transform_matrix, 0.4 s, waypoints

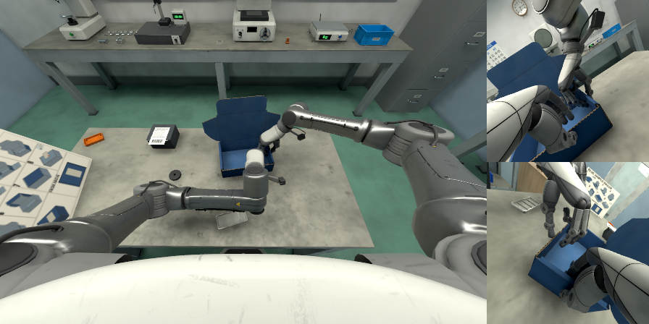R 603 -122 47, 2 -9 -100, -16 98 -9, 5, tips 17 41 132, 25 62 135, 7 62 133, -11 46 60. L 511 -61 81, 29 -5 -96, -96 -2 -29, 22, tips 16 -34 134, 25 -71 136, 7 -72 136, -11 -44 71. Base. Head 0 56. Camera 126 0 677, 56 0 -83, 0 -100 0
right matrix: -0.987 -0.159 0.017 0.603 -0.160 0.983 -0.087 -0.122 -0.003 -0.089 -0.996 0.047; gripper: 0.005; thumb: 0.017 0.041 0.132; index: 0.025 0.062 0.135; middle: 0.007 0.062 0.133; ring: -0.011 0.046 0.060
left matrix: 0.003 -0.957 0.291 0.511 -0.999 -0.018 -0.051 -0.061 0.054 -0.290 -0.955 0.081; gripper: 0.022; thumb: 0.016 -0.034 0.134; index: 0.025 -0.071 0.136; middle: 0.007 -0.072 0.136; ring: -0.011 -0.044 0.071
base: 0.000 0.000 0.000
head: 0.001 0.978

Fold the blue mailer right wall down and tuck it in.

right matrix: -0.987 -0.160 0.016 0.602 -0.161 0.984 -0.082 -0.122 -0.003 -0.084 -0.997 0.044; gripper: 0.000; thumb: 0.017 0.049 0.129; index: 0.024 0.057 0.133; middle: 0.006 0.060 0.132
left matrix: 0.146 -0.900 0.410 0.514 -0.989 -0.147 0.029 -0.101 0.034 -0.410 -0.911 0.097; gripper: 0.025; thumb: 0.015 -0.031 0.135; index: 0.025 -0.072 0.135; ring: -0.011 -0.044 0.072
